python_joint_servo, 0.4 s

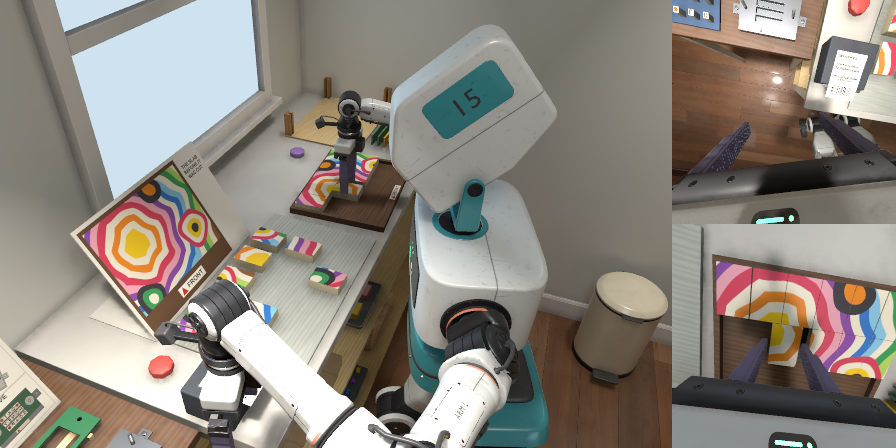R joints 104 102 -94 100 -91 101 13, 301 -577 909, 0 0 -100, -25 -97 0, 61. L joints 132 61 -110 99 -68 104 -142, 419 340 1052, 0 0 -100, 0 -100 0, 128. Torso joints 300. Base. Camera 244 796 1805, 5 -79 -61, -100 -7 1
right.servo_j([1.822, 1.779, -1.636, 1.752, -1.589, 1.758, 0.223])
right.gripper.move(0.061)
left.servo_j([2.302, 1.063, -1.915, 1.735, -1.181, 1.815, -2.482])
left.gripper.move(0.128)
torso.move(0.300)
base.move(0.000, 0.000, 0.000)

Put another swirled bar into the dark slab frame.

right.servo_j([1.816, 1.704, -1.586, 1.785, -1.553, 1.799, 0.055])
left.servo_j([2.302, 1.063, -1.915, 1.734, -1.181, 1.814, -2.482])
